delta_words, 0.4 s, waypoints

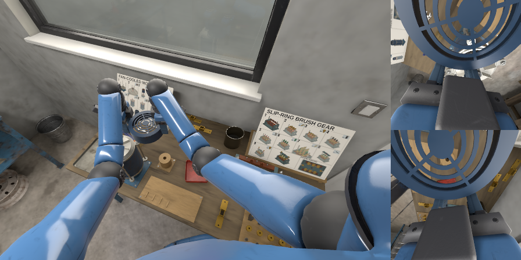R -139 632 497, 0 100 -1, 3 1 100, 43. L -316 631 501, -1 100 1, -2 1 -100, 43. Base. Head -13 53. Camera 952, 0 80 60, 100 0 0

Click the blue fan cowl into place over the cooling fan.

R left 75 up 7 near 44 cw 10 tipleft 1 close 1 L left 55 up 6 near 16 cw 11 close 1 E501500
